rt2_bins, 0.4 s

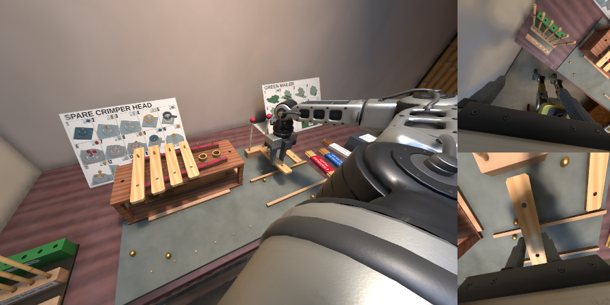R 276 -525 94, -8 4 -100, -39 -92 -1, 33. L 371 291 454, 0 0 -100, 0 -100 0, 110. Base. Head -46 40. Camera 99 -61 520, 53 -55 -64, -72 -70 0

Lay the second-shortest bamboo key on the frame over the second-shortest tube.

0 153 188 171 124 123 128 252 128 128 128 128 128 128 0 128 128 128 128 128
